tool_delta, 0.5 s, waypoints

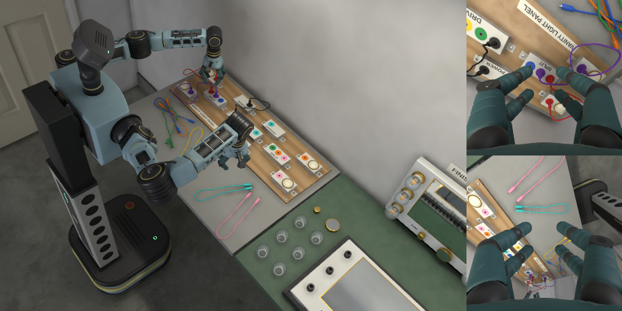R 80 1197 908, -4 99 13, -96 0 -28, 31, tips 19 -24 131, 19 24 131, -19 24 131, -19 -24 131. L 1 1318 1454, -1 100 -3, -97 0 25, 29, tips 19 23 131, 19 -23 131, -19 -23 131, -19 23 131. Base. Camera 1500, 6 79 61, 100 -7 0

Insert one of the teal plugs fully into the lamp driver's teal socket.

R500500500500500500501t500500500i500501500m500500500r500500500 L545511481512542445499i500500500m500500500r500500500 B500500500
